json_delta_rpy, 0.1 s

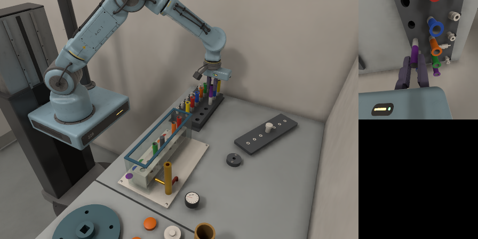R 539 310 935, 0 0 -100, -100 0 0, 14. Camera 857 -538 1464, -38 69 -62, 88 48 0

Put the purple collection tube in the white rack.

{"arm": {"position": {"x": 0.0, "y": -5.2, "z": 21.7}, "grip": 0.14}}
